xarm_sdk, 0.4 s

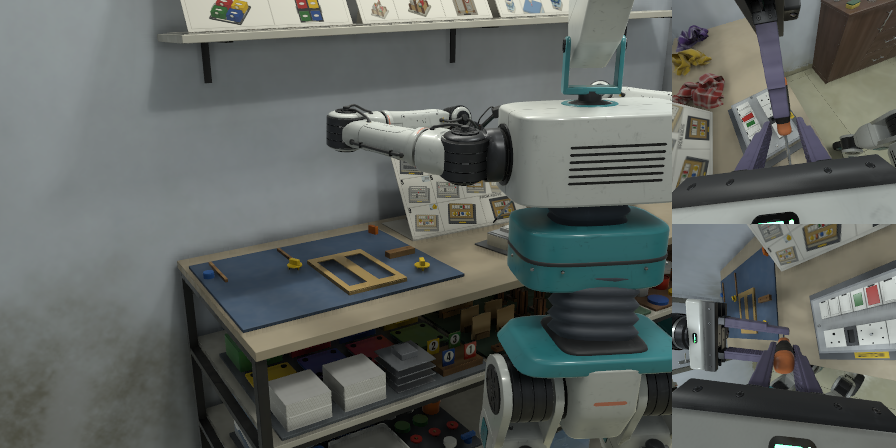R 444 -26 221, -12 66 -74, 13 -73 -67, 29. L 439 4 197, 12 -69 -71, -99 -17 0, 46. Base. Camera -1156 515 634, 95 -2 -31, -3 -100 -4
right.set_servo_cartesian([444.2, -25.6, 220.9, -138.1, 0.1, 10.1])
right.set_gripper_position(190)
left.set_servo_cartesian([439.1, 3.7, 196.9, 179.8, -44.8, -79.9])
left.set_gripper_position(308)
base.move(0.0, 0.0, 0.0)

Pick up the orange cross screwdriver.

right.set_servo_cartesian([444.0, -25.3, 221.6, -138.1, 0.0, 10.0])
right.set_gripper_position(131)
left.set_servo_cartesian([433.1, 33.1, 227.8, 179.8, -44.8, -79.9])
